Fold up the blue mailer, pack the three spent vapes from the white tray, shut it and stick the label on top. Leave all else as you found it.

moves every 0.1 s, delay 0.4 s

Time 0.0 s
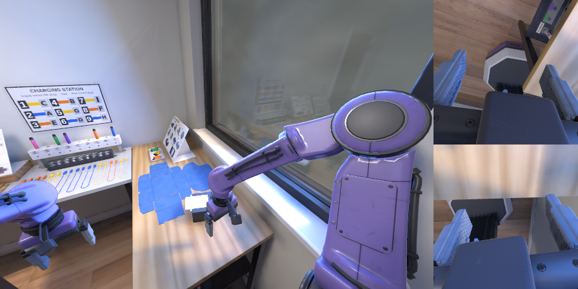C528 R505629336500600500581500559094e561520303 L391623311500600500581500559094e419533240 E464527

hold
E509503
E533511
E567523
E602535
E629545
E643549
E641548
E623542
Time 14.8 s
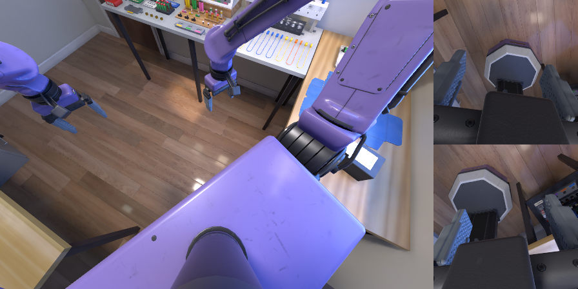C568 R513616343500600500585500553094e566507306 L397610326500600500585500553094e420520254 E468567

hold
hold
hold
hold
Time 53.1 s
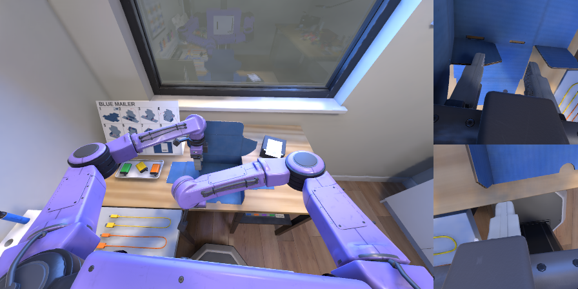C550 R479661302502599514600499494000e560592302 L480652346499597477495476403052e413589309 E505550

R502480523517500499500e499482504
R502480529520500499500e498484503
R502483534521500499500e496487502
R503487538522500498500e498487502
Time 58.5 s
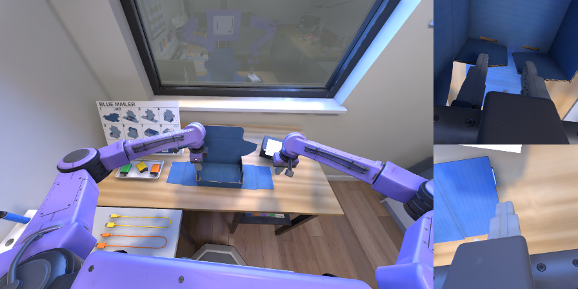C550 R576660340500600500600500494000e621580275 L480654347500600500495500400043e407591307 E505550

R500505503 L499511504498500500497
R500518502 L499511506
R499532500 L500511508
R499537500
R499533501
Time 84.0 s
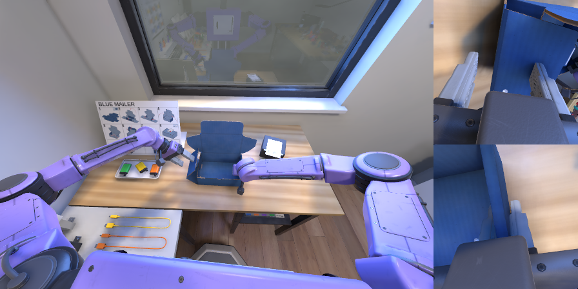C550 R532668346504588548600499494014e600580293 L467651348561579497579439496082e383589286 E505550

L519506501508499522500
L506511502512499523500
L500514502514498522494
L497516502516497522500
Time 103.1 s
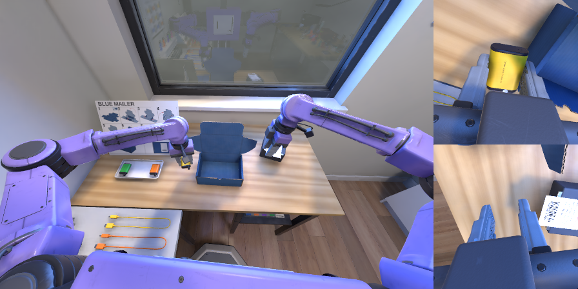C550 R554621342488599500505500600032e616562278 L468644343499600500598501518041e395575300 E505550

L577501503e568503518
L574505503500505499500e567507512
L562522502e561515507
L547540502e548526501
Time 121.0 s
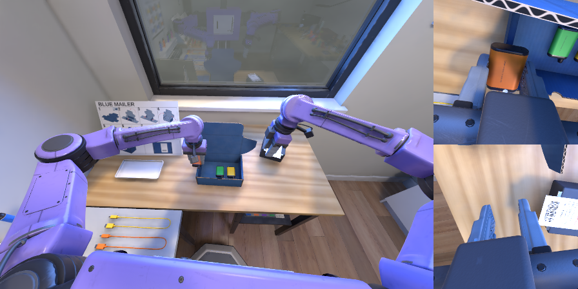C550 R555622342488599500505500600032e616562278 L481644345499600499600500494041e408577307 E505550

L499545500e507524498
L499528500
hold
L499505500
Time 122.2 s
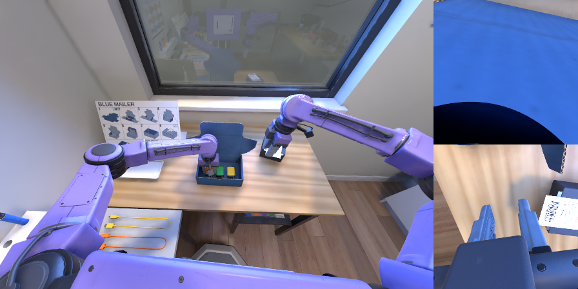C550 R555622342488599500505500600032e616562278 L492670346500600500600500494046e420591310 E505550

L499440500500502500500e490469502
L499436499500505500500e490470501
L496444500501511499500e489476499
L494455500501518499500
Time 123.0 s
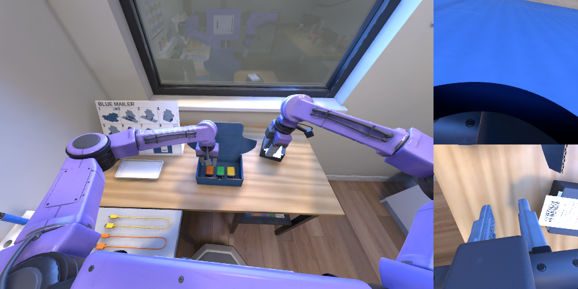C550 R555622342487599500505500600032e616563278 L491649346501600501599499488048e416581311 E505550

L480474501501526498500e479496490
R499499502500500500497 L478476501501526498482e480499490
R494494512 L478476501501526498500e480498489
R488489524499500500500 L477476501501526498500e482498490
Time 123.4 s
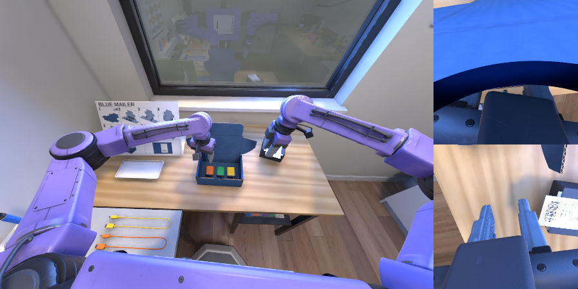C550 R555622342488599500505500600032e616563278 L487640346504600502592497462048e411578309 E505550

R483485534498500501500 L477476501501525498500
R480486539 L476477501501525498500
R478491540498501501500 L476477503501525498500
R478498537499501501500 L478477506501526498500
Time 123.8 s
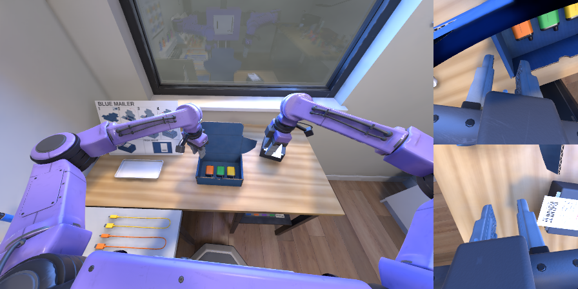C550 R554621344487599500505500600029e615562279 L481631347507600502578496438030e404576306 E505550

R483501527 L481478511501526498500e492499495
L484480517501526498500e498501499
L488484523501526498500e505503504
L493488527501526498500e510502507
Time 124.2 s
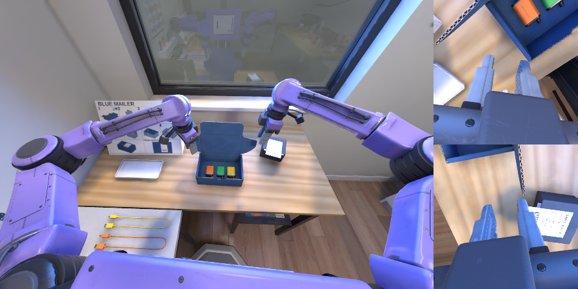C550 R548617355487599498506503600029e606560287 L474624347509600501558495419030e399575302 E505550

L497492529501525498500e515504510
L499495531502525498500e518504512
L499500530502525498500e519507512
L500503527502524498500e519509511
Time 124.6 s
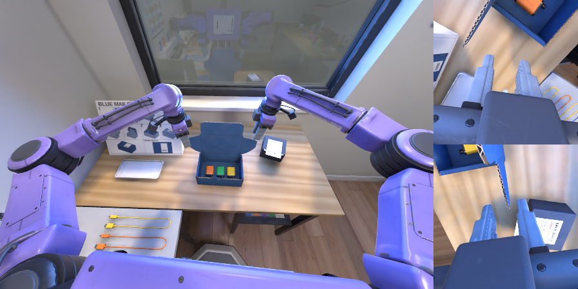C550 R545618361486599497506503600029e599561292 L469618353512599499533495406030e397575301 E505550

R500500500 L500504518502518499500
hold
L500502504501504500500
hold
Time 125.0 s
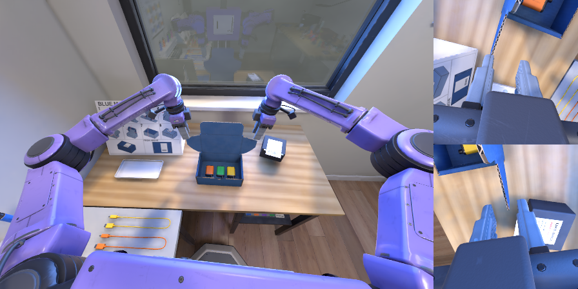C550 R545617361486599498506503600029e598560292 L468616362513599496506496400030e402576304 E505550

hold
L500500500
R500502500 L500502500
R499510500e500509502 L502510499
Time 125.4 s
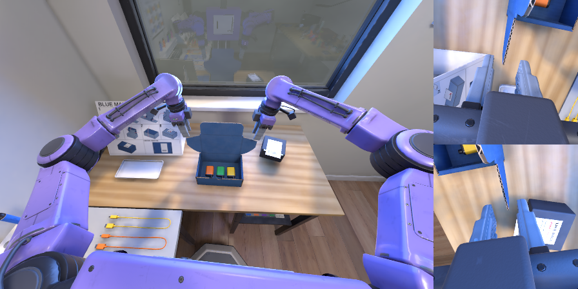C550 R545618361486599498506503600029e598561292 L468618366514599496494497400030e405578306 E505550

R497521500 L503521498
R495530500 L504530498
R495533500 L504532499
R496525499 L503525499
R498515499
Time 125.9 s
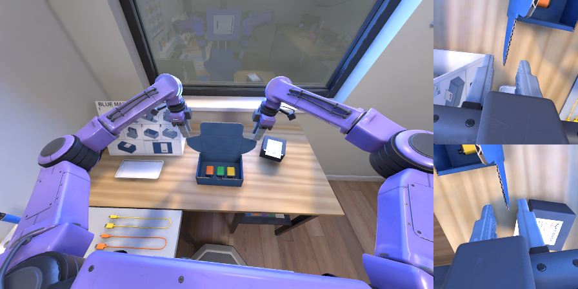C550 R545619361486599498506503600029e598561292 L468619366514599496494497400030e406579306 E505550

hold
R500501499500500500471 L500501499500500500470
R500500500
hold
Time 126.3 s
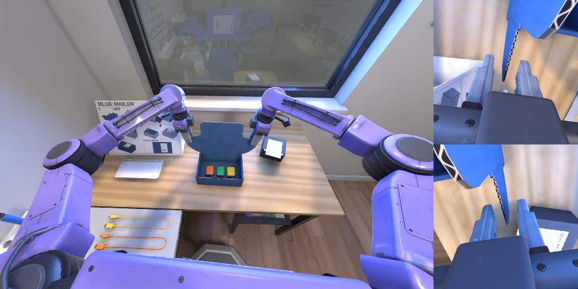C550 R543628361486599498506503600029e598566293 L470628365514599496494497400030e406582306 E505550

hold
hold
hold
R500500499500501500500 L500500499500499500500
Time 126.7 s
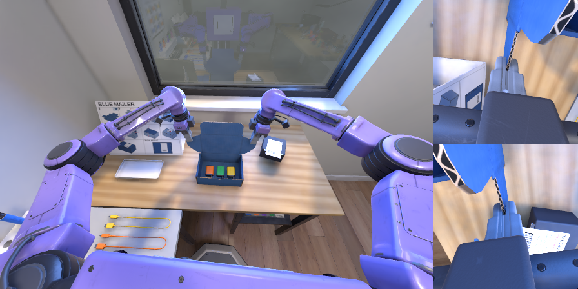C550 R543629361486599498506503600002e598566293 L470629365514599496494497400002e405583306 E505550

R500500496500508500500 L500500496500492500500
R499500493500516500500 L500500493500484500500e493501496
R498500490500523499500e509495494 L501500490500477501500
R497500489500526499500e509493493 L501500489500474501500
R497500489499527499500 L502500488500473501500
R496500489499527499500 L503500489499473501500
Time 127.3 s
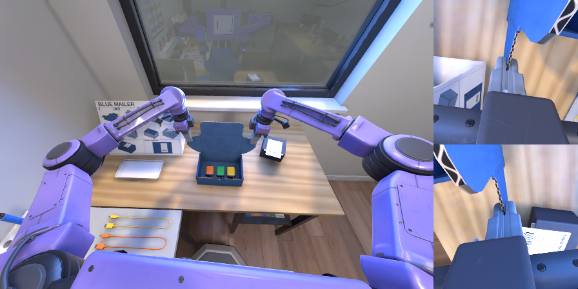C550 R543629360486599498509503600002e598566293 L470629365514599497498497400002e405583306 E505550

R495499489499527499500 L504499489499473501500
R494499490499527499500 L505499489499473501500
R493499490499527499500 L506499489500472501500
R493500490500527499500e500490498 L506500489500472501500e497494500
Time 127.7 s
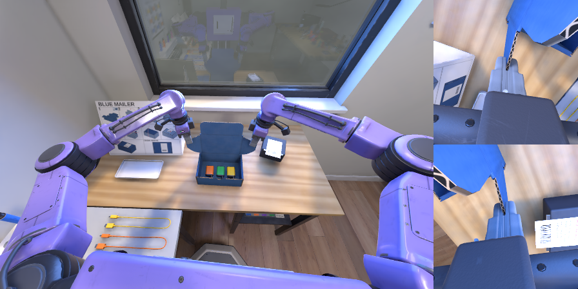C550 R542629357487599502536502593002e601564291 L470629362513599501524498403002e402583304 E505550

R492500490501527499500 L507500489501473500500e498496499
R492500489502526499500 L507500489502474500500e497497498
R491501488504526500500 L508501488504474500500
R491502487507525500500 L508502486507475499500
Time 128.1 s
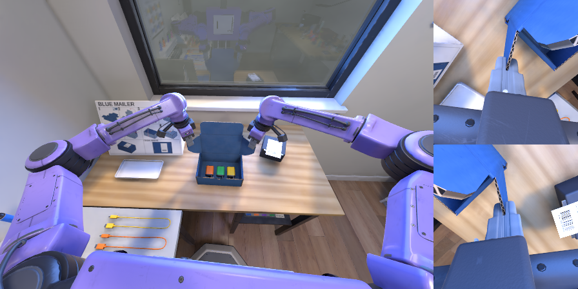C550 R541629354489599505561503579002e602560289 L471629358512599504552498414002e400580303 E505550

R490504486509525501500 L508503486509475499500
R490504486510525501500 L509504485510475498500
R489505487510525502500e498488496 L509505486510475497500e496500496
R489505488510525502500 L510506487510475496500e497500498
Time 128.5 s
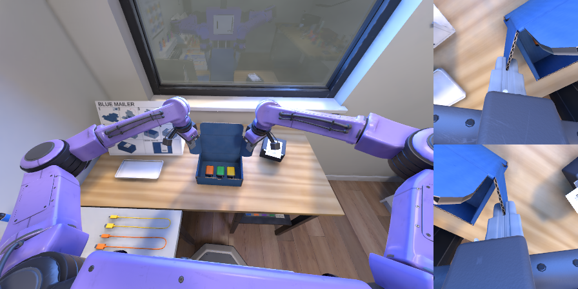C550 R538629351492599511581500559002e602557288 L474629355509599510574500432002e399579302 E505550

R489506489510525503500e496495500 L510506488510475496500e500502500
R489506489510524504500e491488501 L510506489510476495500e502501501
R489506490510524505500e487487503 L510506489509476494500e504501502
R489507490510524506500e485486503 L510506490509476494500e505502503
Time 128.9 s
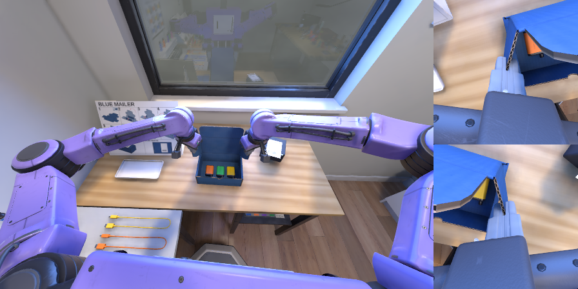C550 R535630347496597524594495535002e602551287 L476630350507597523589504455002e397577301 E505550

R489508491511523506500e485490504 L510507490510477493500
R490509491513521506500 L509508491512479493500
R494513490516514504500 L506512489516486494500
R497516487521508502500 L503515488521492496500
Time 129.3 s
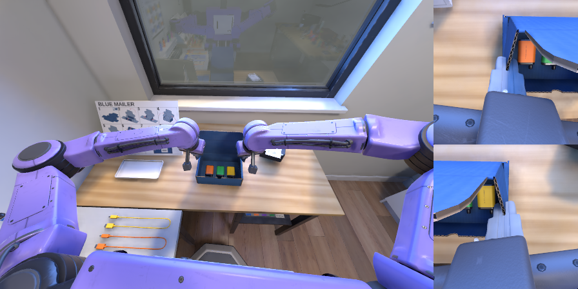C550 R531632344500594535600496509002e599548287 L479632347504594535598503480002e397578301 E505550

R499520486524503500500e488507510 L501519486524497498500
R499521486526501500500 L499520486526499498500
R499523487526501500500 L499522488527499498500
R499524489526500500500e480531521 L499522489527500498500e503530496
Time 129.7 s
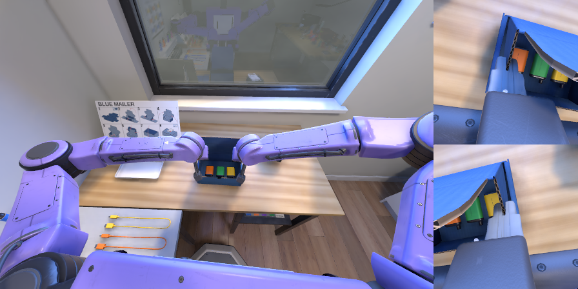C550 R529635341504587549599502488002e595545288 L482635344502587549600497501002e398579302 E505550

R499524491526500500500e485547522 L499523491527499498500e506533497
R499523492525500500500e494561519 L499522493525500499500e508533497
R499518494518500500500e500554512 L500516495519500499500
R500511496511500501500e502534506
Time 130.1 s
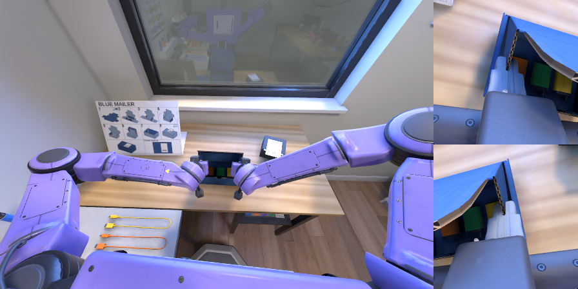C550 R528641338506570571599504488002e590548292 L482641340503571571600495501002e398584301 E505550

hold
L500501499
hold
hold
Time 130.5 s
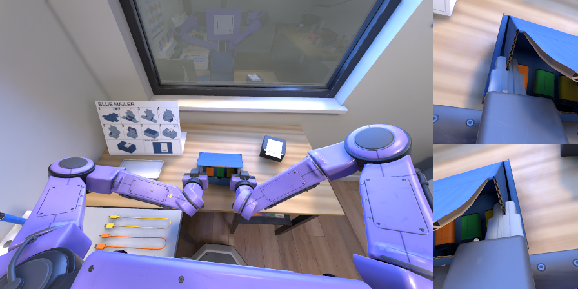C550 R528647335506550586599506489002e587563298 L482648338504550586600493499002e400594300 E505550

hold
Re512515496
Re523525493
Re531538489 Le499500500
Re531541486
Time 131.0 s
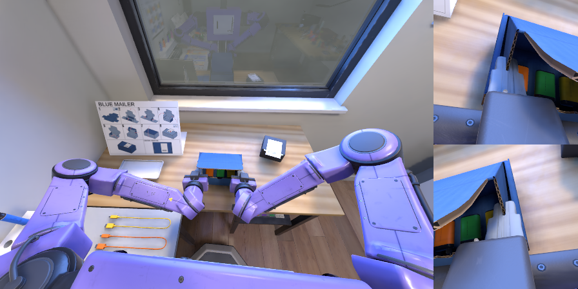C550 R528648335506548587599507489002e587566298 L482648338504548587600493499002e400595300 E505550

Re528539485
hold
hold
hold
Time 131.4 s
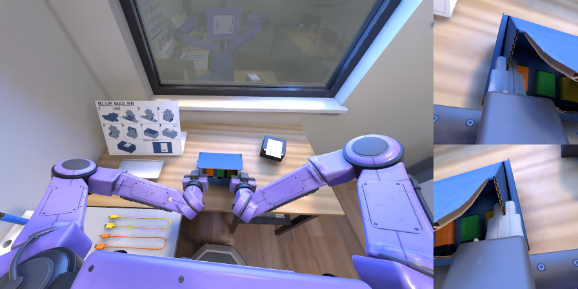C550 R528648335506548587599507489002e592572297 L482648337504548587600493499002e400595300 E505550

hold
hold
R501501500499500500518 L500500500500500500518
hold
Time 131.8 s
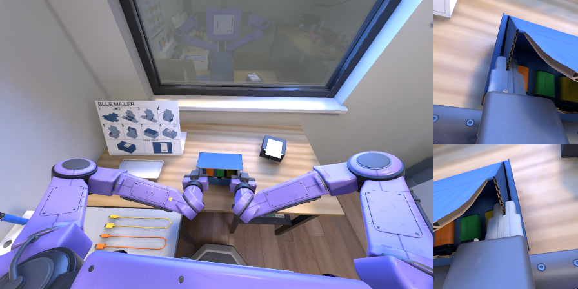C550 R528648335506548587599507489002e598581293 L482648338504548587600493499002e400595300 E505550

hold
R500499500500500500500
R500498496 L500498496
R499494486499500500500 L500495486499500500500
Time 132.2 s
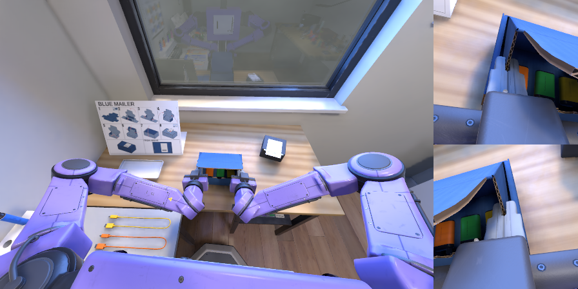C550 R528648335506548587599507489018e598582293 L482648338504548587600493499018e400595300 E505550

R504491479496500500500 L495491479495500500500
R515490478490500500500 L483490480489499501500
R530490486486498499500 L468490489485501503500
R546493498485492497500e553464458 L454493503486507507500
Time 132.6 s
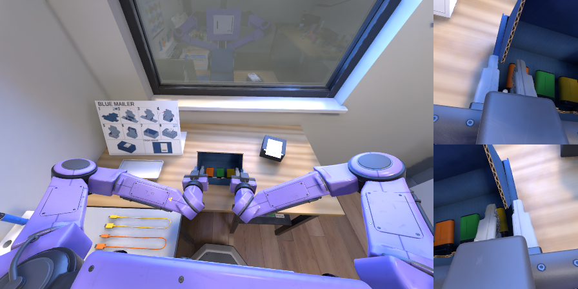C550 R528648334506549587599507489020e598581293 L481648337504548587600493499020e400595300 E505550

R553493507487490495500 L451490515489510511500
R552492509488497496500 L460481525491507516500
R546491508487508496500 L475470526491501519500
R540491508486517497500 L486463517490497521500
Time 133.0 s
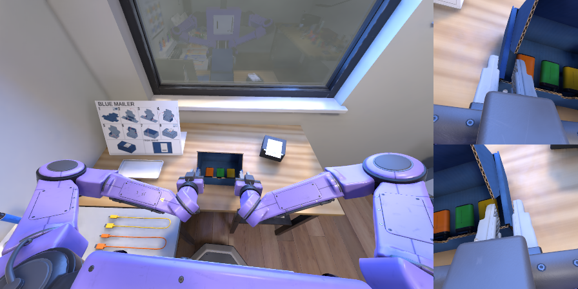C550 R533645329506557582599505489020e603578290 L476645332504557582600495499020e395593297 E505550

R535493511484520496500 L493462506489498522500
R526495515482519495500 L497462496489502523500
R517496519481514494500 L499463491489506522500e514477515
R508498523480504493500 L502465490489511520500e511479510
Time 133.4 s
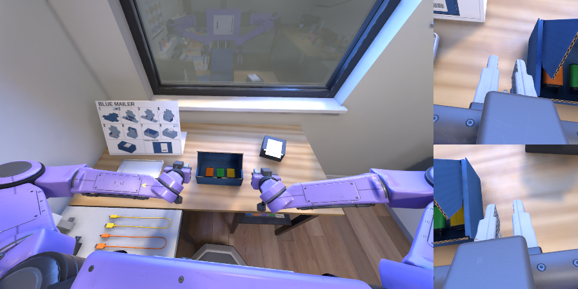C550 R549643331507567573600500491020e618568277 L464639339499566575599510492020e384581289 E505550

R503500527480495493500 L504468490489514518500e507481506
R500502528481486493500 L506471492489517516500e505483503
R500502528483482494500 L507473492489519514500
R500503526485478495500 L508474492489520512500
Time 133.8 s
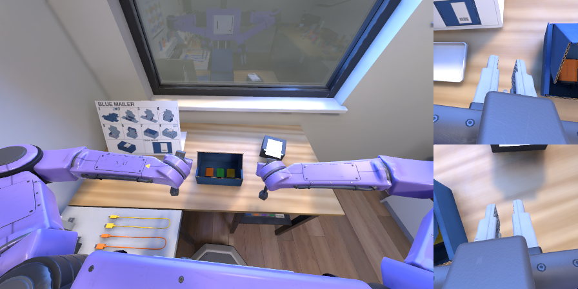C550 R557641335523579557596491474020e617563277 L463628338484572568594532488020e388573294 E505550

R500503525487477496500e498507504 L508477492489521511500
R500503524489476497500 L510479494489521510500
R500503523490475498540 L512480496490522509540
R500503523491475498540 L515481498490522508540
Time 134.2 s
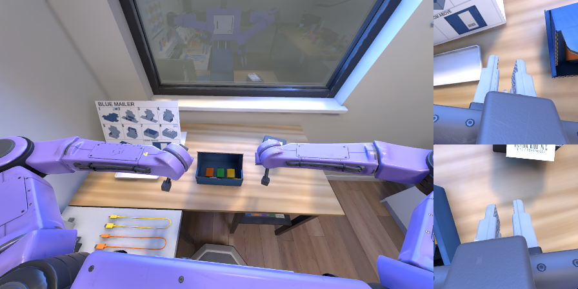C550 R557642344522587543597480489020e612561281 L464619335483577562583544467020e390568295 E505550

R500504522492474498538 L519482500490522508540
R500503521492474499500 L526482502490522508540e516493513
R499504521493474499500 L534482505490523507532e525494519
R499504521494474500500 L543482507490523507500e533493524
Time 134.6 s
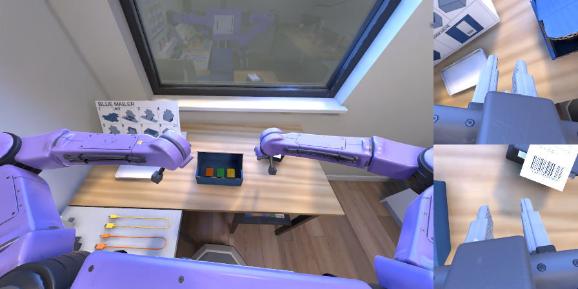C550 R557643351515592536596478517053e611563283 L468612334488582556568548444038e390564294 E505550

R498505522495474500500 L550484509491523507500e539492526
R495506523495473501500 L554488509491523507500e546494527
R491507525496473501500 L557491509492524507500e549498526
R485508527497473502500 L557496508493524506500e551503524
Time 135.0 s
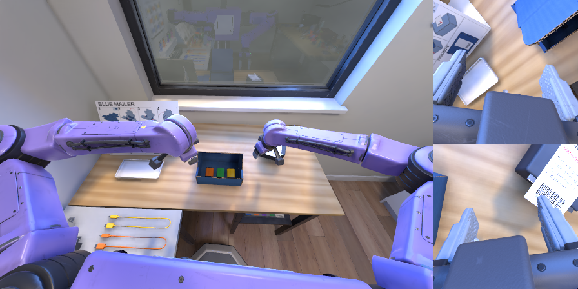C550 R557644358507595531587479544076e610565284 L476606334494587549548546425094e394562298 E505550

R480509528497473503500 L557499507494524506500e551505521
R474510528498473503500 L558502506494524506500e553508519
R469511527498473503500 L553503505495521505500
R464512524499473503500e466523518 L537503504497515503500
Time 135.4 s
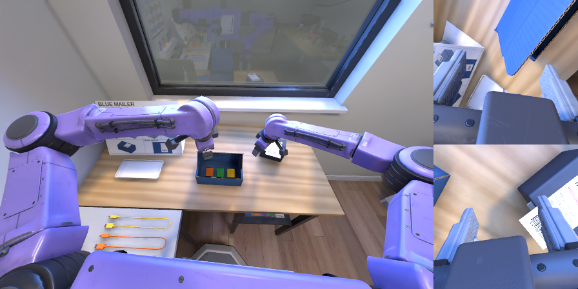C550 R556646365498596526571483568076e607569287 L492602337498591541524540412094e407559306 E505550

R461512519498474503500 L520502502
R458512511498474502500 L506501501500503500500
R454511504497474501500 L500500500
R450511497497473500500
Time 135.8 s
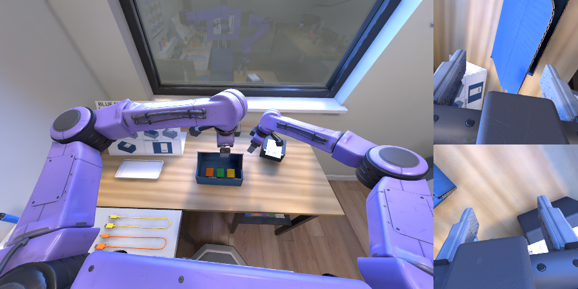C550 R548649374488597521549487586076e600575293 L509603339501594535499535406094e424561312 E505550

R453510493497476499500
R466507494498484499500
hold
R493501498500497500500
